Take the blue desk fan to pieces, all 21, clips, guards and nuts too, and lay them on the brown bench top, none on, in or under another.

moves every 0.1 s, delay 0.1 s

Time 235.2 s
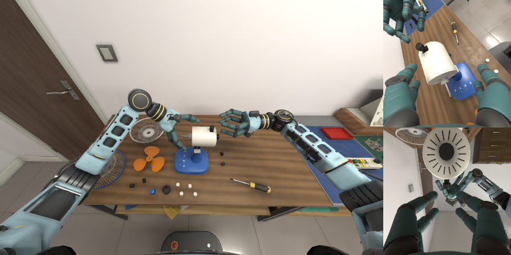C547 R532591338400507503497500400033t519475631i519525631m481525631r481475631e608586263 L495598333568574499463533413109t519563631i519437631m481437631r481563631e416595281 E500547

L499489513476475497500
L499495505
hold
hold
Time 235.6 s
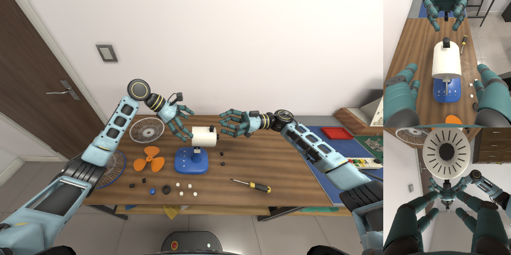C547 R532591338400507503497500400033t519475631i519525631m481525631r481475631e608586262 L495594339571571498497500400109t519563631i519437631m481437631r481563631e419593284 E500547

L499499498500500500500
hold
hold
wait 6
R490501499 L507512499
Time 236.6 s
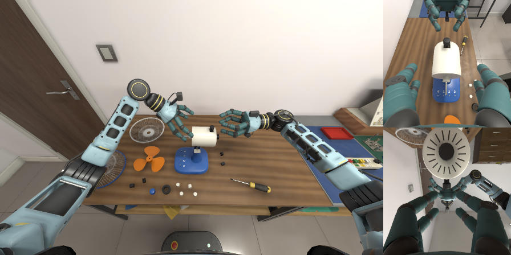C547 R532591338400507503497500400033t519475631i519525631m481525631r481475631e608586263 L495594339571571498497500400109t519563631i519437631m481437631r481563631e420593285 E500547

R481503499500501500500 L514525500
R475505500 L519533500
R476505500 L519533500
R481504499 L518531499
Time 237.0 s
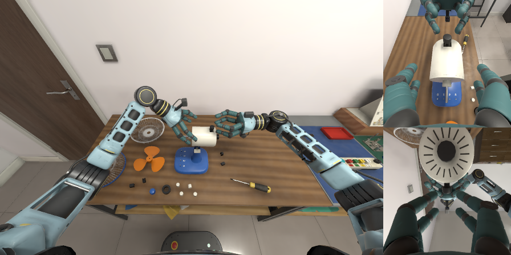C547 R526592338400507503497500400033t519475631i519525631m481525631r481475631e606588264 L500602339570571498497500400109t519563631i519437631m481437631r481563631e421595284 E500547

R486502498 L517528499
R491501498 L513522498
L509515499
hold
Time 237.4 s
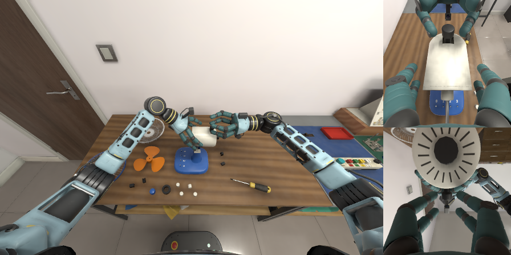C547 R522593338400507503497500400033t519475631i519525631m481525631r481475631e604589265 L505611339571571498497500400109t519563631i519437631m481437631r481563631e425598282 E500547

L501503499
hold
hold
hold
Rt500505500i500495500m500495500r500506500 Lt500488500i500511500m500511500r500489500
